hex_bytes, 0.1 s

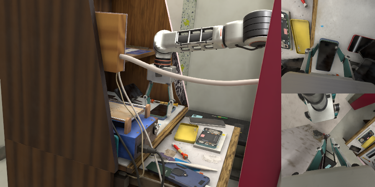R 713 76 958, 1 100 1, -88 1 -48, 20. L 95 359 1034, 0 100 -1, -91 0 41, 80. Camera 387, 2 28 96, 100 -7 0

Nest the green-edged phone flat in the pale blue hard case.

800800800800800800DBD8087F97F2800800800669
